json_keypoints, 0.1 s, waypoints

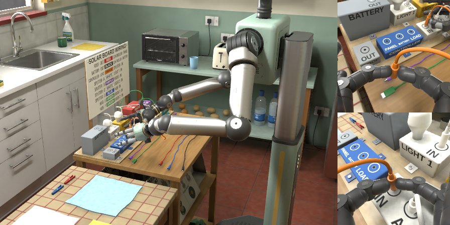R 652 181 71, 48 77 -43, 84 -55 -5, 5, tips 0 -14 130, 23 86 142, 0 9 131, -23 78 145. L 515 379 138, 76 -41 -50, -47 -88 0, 6, tips 0 14 129, 23 -78 145, 0 -10 131, -23 -78 145. Base. Camera -393 1846 947, 41 -83 -37, -90 -45 1
{"right": {"points": [595.2, 88.4, 122.4, 641.9, 187.5, 71.7, 663.0, 173.7, 70.5], "thumb": [0.0, -13.8, 129.8], "index": [23.0, 86.2, 141.9], "middle": [0.0, 9.2, 131.3], "ring": [-23.0, 77.7, 144.6]}, "left": {"points": [423.5, 427.8, 198.7, 508.7, 367.4, 138.3, 520.8, 390.1, 138.2], "thumb": [0.0, 13.7, 128.9], "index": [23.0, -77.7, 145.0], "middle": [0.0, -9.7, 130.7], "ring": [-23.0, -77.7, 144.9]}, "base": [0.0, 0.0, 0.000]}

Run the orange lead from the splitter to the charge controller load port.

{"right": {"points": [594.5, 88.3, 119.6, 643.1, 186.4, 69.5, 660.3, 175.1, 68.3], "thumb": [0.0, 2.2, 118.8], "index": [23.0, 89.0, 139.8], "middle": [0.0, -14.8, 113.3], "ring": [-23.0, 77.9, 144.5]}, "left": {"points": [423.6, 427.3, 198.4, 510.4, 369.8, 137.9, 519.8, 387.5, 137.9], "thumb": [0.0, 7.5, 125.4], "index": [23.0, -77.5, 145.1], "middle": [0.0, -0.5, 125.5], "ring": [-23.0, -78.0, 144.8]}, "base": [-0.2, 0.4, 0.001]}
